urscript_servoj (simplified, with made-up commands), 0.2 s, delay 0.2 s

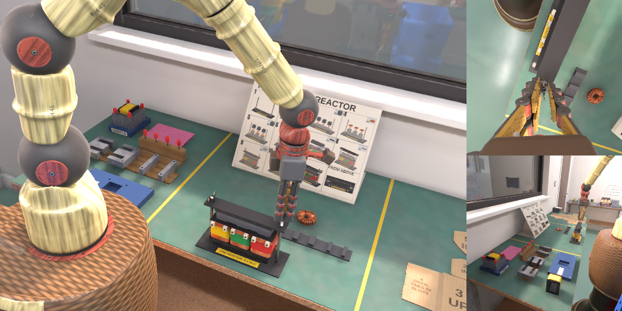R joints 49 2 40 99 -1 39 -165, 351 -369 178, 0 -1 -100, 90 44 -1, 13. Torso joints 260. Base. Camera -445 -601 878, 75 35 -56, 46 -89 6
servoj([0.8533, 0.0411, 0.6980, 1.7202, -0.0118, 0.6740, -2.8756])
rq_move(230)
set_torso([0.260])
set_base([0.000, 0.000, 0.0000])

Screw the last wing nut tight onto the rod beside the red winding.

servoj([0.8543, 0.0439, 0.7021, 1.7213, -0.0119, 0.6664, -2.8765])
rq_move(255)
set_base([0.000, 0.000, -0.0001])
